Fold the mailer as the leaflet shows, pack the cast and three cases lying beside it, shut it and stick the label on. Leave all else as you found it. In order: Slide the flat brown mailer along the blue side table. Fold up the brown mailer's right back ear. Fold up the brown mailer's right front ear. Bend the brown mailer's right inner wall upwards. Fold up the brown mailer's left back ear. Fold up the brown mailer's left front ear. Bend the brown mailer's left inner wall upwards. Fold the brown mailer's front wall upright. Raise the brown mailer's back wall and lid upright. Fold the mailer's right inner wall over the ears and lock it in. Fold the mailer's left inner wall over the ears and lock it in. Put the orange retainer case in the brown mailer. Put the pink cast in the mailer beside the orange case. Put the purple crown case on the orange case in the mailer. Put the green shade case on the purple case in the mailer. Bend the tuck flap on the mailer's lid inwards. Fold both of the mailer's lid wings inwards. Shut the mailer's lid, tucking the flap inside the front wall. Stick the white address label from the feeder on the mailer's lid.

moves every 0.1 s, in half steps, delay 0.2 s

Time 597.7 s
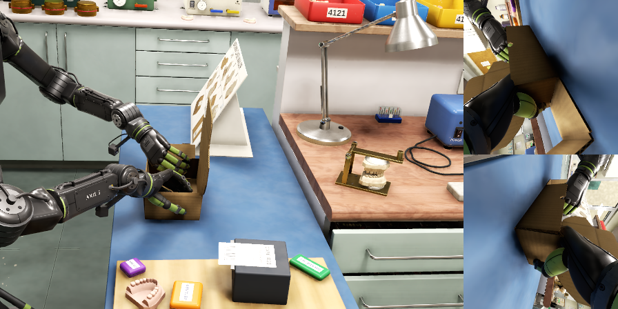C525 R482686560576564509491498600018t515533623i521568625m504563626r488560622l472562609e408642472 L479686611582557511486500599000t512461624i520448625m505447625r487447621l471448610e378654675

Rt504523491i499486496m501489496
R503504499t504524490i499485495m501488495r500496499
R503508499t505525490i499484495m501487495l500499500
R502508501503500499500r500496498l500498500
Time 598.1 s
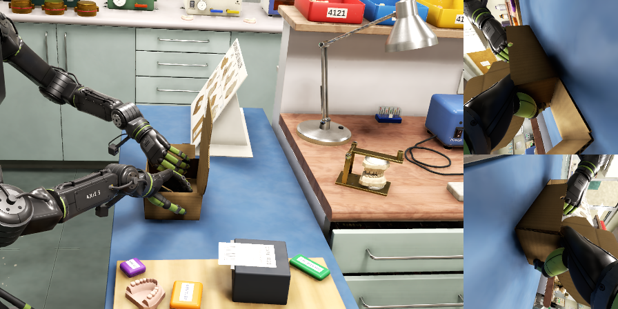C525 R482687559576564508491498600016t515534622i520566625m504563626r488559622l472561609e408642472 L479686611582557511486500599000t512461624i520448625m504447625r487447621l471448610e378654675

R503510499
R501512498
R501514498t506525490i500488497r500497499
R502518497
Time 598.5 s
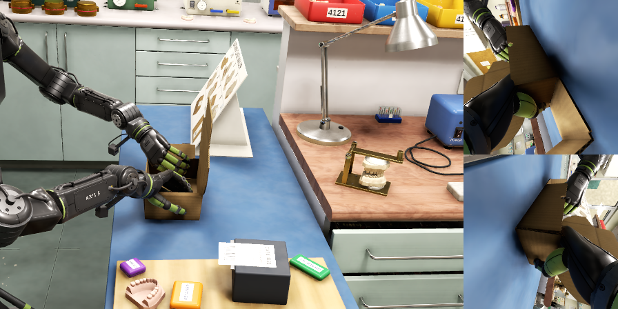C525 R482687559576564509491497600014t514534622i520564624m504562626r488558621l472559609e407642472 L479686611582557511486500599000t512461624i520448625m504447625r487447621l471448610e378654675

hold
hold
hold
R501524498
